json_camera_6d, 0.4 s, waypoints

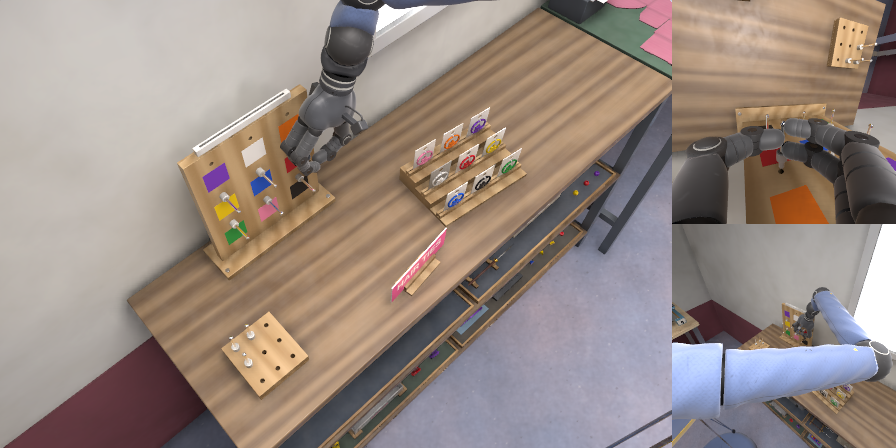R -45 -116 1110, -25 68 69, -73 34 -59, 0, tips 0 -11 159, 15 9 160, -15 9 160. Base. Camera 1069, -5 -55 -83
{"arm": {"position": [-0.045, -0.116, 1.110], "rotation": [0.635, 0.654, -0.410, -0.730, 0.337, -0.595], "gripper": 0.000, "thumb": [0.000, -0.011, 0.159], "index": [0.015, 0.009, 0.160], "middle": [-0.015, 0.009, 0.160]}, "base": [0.000, 0.000, 0.000]}

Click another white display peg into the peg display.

{"arm": {"position": [-0.054, -0.119, 1.119], "rotation": [0.642, 0.651, -0.406, -0.725, 0.342, -0.598], "gripper": 0.000, "thumb": [0.000, 0.001, 0.151], "index": [0.015, 0.000, 0.155], "middle": [-0.015, 0.000, 0.155]}, "base": [0.000, 0.001, 0.000]}
